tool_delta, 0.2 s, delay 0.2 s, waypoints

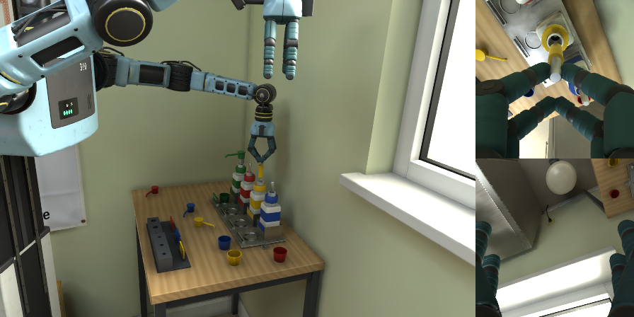R 76 41 669, 0 100 0, 8 0 100, 112, tips 19 -66 131, 19 66 131, -19 66 131, -19 -66 131. L 94 375 1175, -1 100 -1, 98 1 -18, 6, tips 18 12 130, 19 -10 130, -19 -5 128, -19 6 128. Base. Camera 642, 1 31 95, 100 -4 0

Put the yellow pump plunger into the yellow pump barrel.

R501500500500500500500 L501502503500501500494t500487494i500522488m500515491r500485491 B500500500
